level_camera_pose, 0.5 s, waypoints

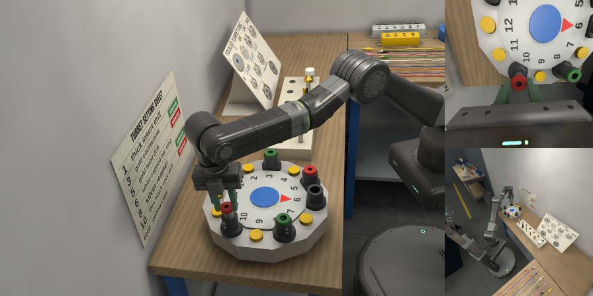R -89 734 739, 7 100 -1, 98 -8 -16, 32. Base. Camera 895, -8 60 80, 99 13 0
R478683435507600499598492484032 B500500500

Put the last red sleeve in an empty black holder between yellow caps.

R479684435500600500599500484018
